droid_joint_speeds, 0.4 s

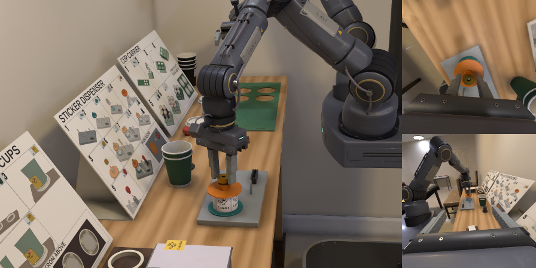R joints 10 28 -7 100 60 86 51, 449 -115 1074, -2 99 -15, 100 2 -3, 110. L joints -13 51 -81 91 44 64 169, 414 481 901, 0 0 -100, 86 -51 0, 38. Torso joints 492. Base. Camera 237 1505 1444, 19 -90 -39, -98 -18 -7

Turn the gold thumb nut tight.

[0.00, 0.00, 0.00, 0.00, 0.00, 0.00, 0.00, 0.00, 0.01, 0.00, 0.00, -0.01, 0.00, 0.00, 0.00, 0.80, 0.000, 0.000, 0.000, 0.000]
